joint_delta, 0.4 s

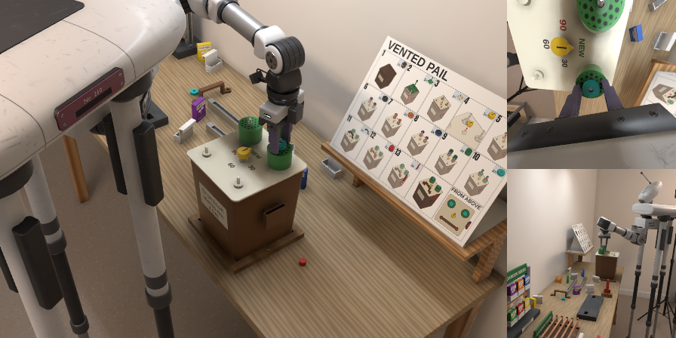R joints -17 108 80 131 70 86 -19, 455 -276 303, 0 0 -100, 99 -10 0, 38. Torso joints 681. Base. Camera -485 -723 1117, 66 36 -65, 49 -87 1

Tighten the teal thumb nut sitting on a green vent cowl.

R501498500499499502043500 B500500500
